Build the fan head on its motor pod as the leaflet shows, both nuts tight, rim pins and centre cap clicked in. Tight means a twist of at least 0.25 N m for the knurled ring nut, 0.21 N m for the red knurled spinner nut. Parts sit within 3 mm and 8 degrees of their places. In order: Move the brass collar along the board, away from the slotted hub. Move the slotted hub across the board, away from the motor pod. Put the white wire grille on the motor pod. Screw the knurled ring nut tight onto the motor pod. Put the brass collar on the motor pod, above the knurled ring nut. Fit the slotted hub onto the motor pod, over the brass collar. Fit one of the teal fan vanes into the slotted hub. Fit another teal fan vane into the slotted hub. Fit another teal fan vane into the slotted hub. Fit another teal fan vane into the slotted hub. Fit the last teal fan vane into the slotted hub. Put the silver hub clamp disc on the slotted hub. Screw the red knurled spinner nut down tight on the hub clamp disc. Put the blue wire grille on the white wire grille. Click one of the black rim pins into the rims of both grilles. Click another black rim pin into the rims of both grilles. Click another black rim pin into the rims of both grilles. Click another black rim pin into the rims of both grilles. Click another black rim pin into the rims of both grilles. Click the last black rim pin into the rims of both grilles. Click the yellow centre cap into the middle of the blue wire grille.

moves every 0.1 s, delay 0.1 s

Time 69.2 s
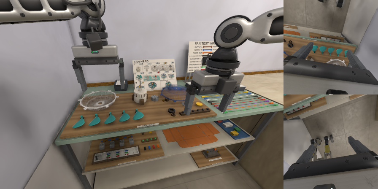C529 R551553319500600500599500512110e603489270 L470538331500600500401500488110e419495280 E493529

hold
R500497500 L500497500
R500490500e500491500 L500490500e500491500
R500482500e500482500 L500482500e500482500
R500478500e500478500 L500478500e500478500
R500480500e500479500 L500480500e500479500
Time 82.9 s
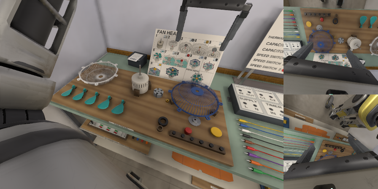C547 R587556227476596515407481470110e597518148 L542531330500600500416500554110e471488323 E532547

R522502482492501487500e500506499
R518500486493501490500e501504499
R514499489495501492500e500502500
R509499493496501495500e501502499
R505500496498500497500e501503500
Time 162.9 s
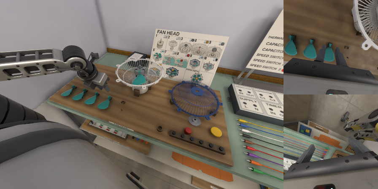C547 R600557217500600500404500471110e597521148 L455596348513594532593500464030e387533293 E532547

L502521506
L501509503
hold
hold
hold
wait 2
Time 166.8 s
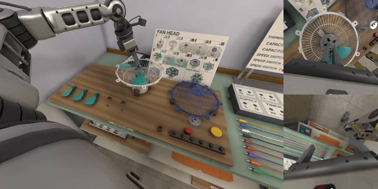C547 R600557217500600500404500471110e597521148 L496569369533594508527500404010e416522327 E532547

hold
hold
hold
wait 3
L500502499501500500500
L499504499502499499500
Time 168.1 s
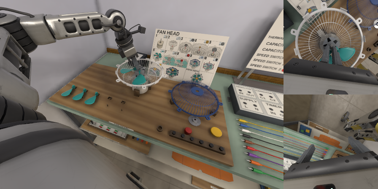C547 R600557217500600500404500471110e597521148 L496575368534594511527501404010e415524326 E532547

hold
hold
L500500500500500500510
L500500500500500500507
L499498500
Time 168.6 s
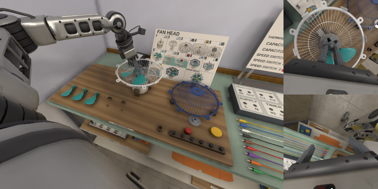C547 R600557217500600500404500471110e597521148 L496576369534594511527501404020e415524326 E532547

L495488498
L488478496500498501500
L472482494496491503500
L456492492492483505500
L444503490490476506500
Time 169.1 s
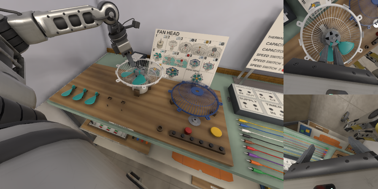C547 R600557217500600500404500471110e597521148 L487570367530595510536499407017e411523324 E532547

L439511489490472508513
L437514489490471509500
L437515489491471510500
L439519489492471510500
L443524490493473510500
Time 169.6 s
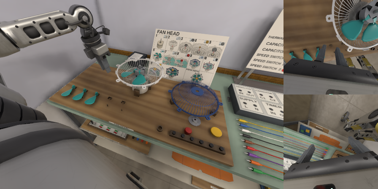C547 R600557217500600500404500471110e597521148 L455575361512599504578494437030e397528311 E532547

L455531492496479508500
L469536495498486506500
L482540497499492504500
L491542499499496502500
L496538499
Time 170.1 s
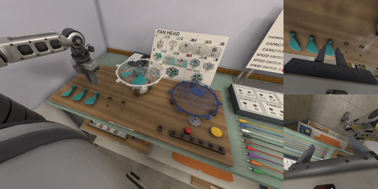C547 R600557217500600500404500471110e597521148 L437594358500600500593500463030e391531302 E532547

L499529499
L500516500
hold
hold
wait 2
L501506499500499500500
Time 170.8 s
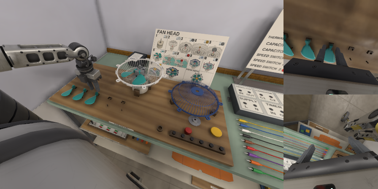C547 R600557217500600500404500471110e597521148 L436604358500600500593500464030e392531304 E532547

L501513498
L501515498
L500513499
L500508500
hold
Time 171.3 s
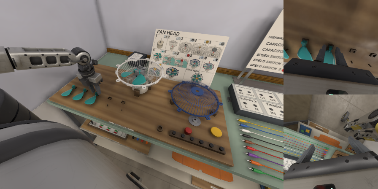C547 R600557217500600500404500471110e597521148 L437610357500600500593500464030e393531305 E532547

hold
L500499500501500500470
hold
hold
hold
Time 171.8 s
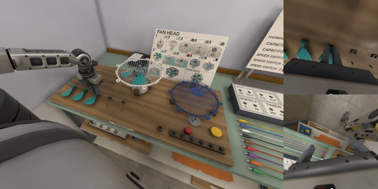C547 R600557217500600500404500471110e597521148 L436610357500600501593500464011e393531305 E532547

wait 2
L500495500
L500488500
L500478500
L500470500
L500462500
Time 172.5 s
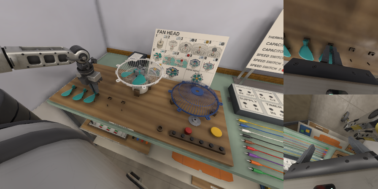C547 R600557217500600500404500471110e597521148 L437605357500600501593500464010e392531303 E532547

L501457500499499500500
L505455501499496500500
L512456502499492500500
L524460504500484500500
L535466506500476500500
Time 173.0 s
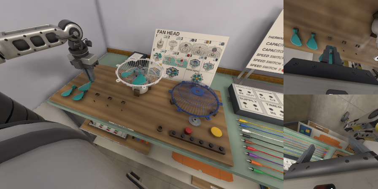C547 R600557217500600500404500471110e597521148 L439583357500600500595500470010e392530303 E532547

L544476507500471500500
L549484509500467500500
L551489509500465500500e532489532
L551491508500465499500e535487530
L551491508500465499500
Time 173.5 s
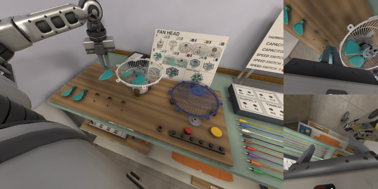C547 R600558217500600500404500471110e597521148 L462571361500600500597500524010e405526318 E532547

L551490509500465500500
L551490509500465500500
L551492508500465499500
L549498508500466499500
L544506507500469500500
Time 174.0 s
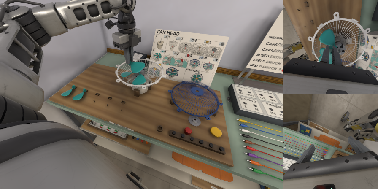C547 R600557217500600500404500471110e597521148 L489566366500600500563500578010e427521332 E532547

L529517505501480500500
L513523502501491500500
L503516501500497499500
hold
L500500500
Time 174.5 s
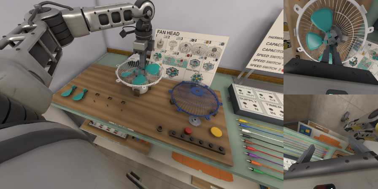C547 R600557217500600500404500471110e597521148 L503573368500600500536500593010e438523336 E532547

hold
hold
hold
hold
L500503500500499500500e499496499
L500505500499497500500e499497499
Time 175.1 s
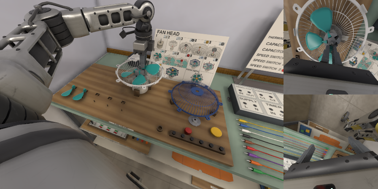C547 R600557217500600500404500471110e597521148 L503573368500600500535500594010e438522335 E532547

L500505500499498499500e499502500
L500506500
L499507500
L500508499
hold
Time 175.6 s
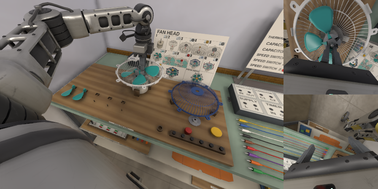C547 R600557217500600500404500471110e597521148 L503577368501600499534500594010e438523335 E532547

L500502500
hold
hold
L500501500500500500510
L500501500500500500507
hold
